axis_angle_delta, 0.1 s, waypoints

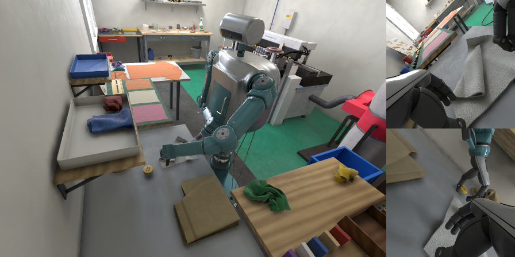R 285 85 48, 7 0 -100, 100 6 7, 36, tips 15 21 124, 21 72 125, 4 72 125. L 476 98 53, 0 -7 -100, -3 100 -7, 36, tips 15 -21 124, 21 -72 125, 4 -72 125. Base. Camera 667 834 860, -35 -73 -59, -92 38 7

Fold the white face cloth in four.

right position: -0.6 -0.5 -2.3; rotation: -0.01 0.01 -1.00 3.9; gripper: 3.6; thumb: 0.0 0.0 0.0; index: 0.0 0.0 0.0; middle: 0.0 0.0 0.0
left position: 0.0 0.0 -2.8; gripper: 3.6; thumb: 0.0 0.0 0.0; index: 0.0 0.0 0.0; middle: 0.0 0.0 0.1
base: 0.1 0.1 0.0
